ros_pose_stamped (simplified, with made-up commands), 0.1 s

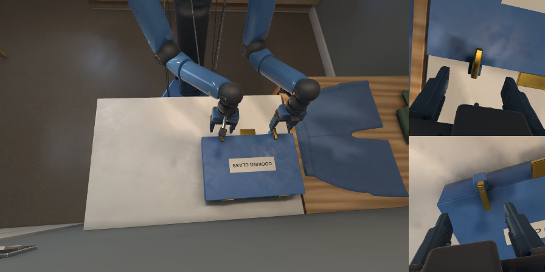R 465 96 160, 15 0 -99, 8 100 1, 70. L 462 349 161, 18 0 -98, 2 -100 0, 70. Base. Camera 751 -48 947, -31 9 -95, 6 100 7
right_pose: {position: {x: 0.4652, y: 0.0964, z: 0.1604}, orientation: {x: 0.042, y: 0.996, z: 0.002, w: 0.073}}
right_gripper: {position: 0.0698}
left_pose: {position: {x: 0.4620, y: 0.3492, z: 0.1606}, orientation: {x: 0.996, y: 0.010, z: 0.090, w: 0.001}}
left_gripper: {position: 0.0699}
base: {forward: 0.0000, left: 0.0000, turn_left: 0.000}

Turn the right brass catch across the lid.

right_pose: {position: {x: 0.4550, y: 0.0820, z: 0.1802}, orientation: {x: 0.069, y: 0.992, z: 0.008, w: 0.110}}
left_pose: {position: {x: 0.4518, y: 0.3474, z: 0.1810}, orientation: {x: 0.991, y: 0.009, z: 0.135, w: -0.001}}
base: {forward: 0.0000, left: -0.0001, turn_left: 0.000}
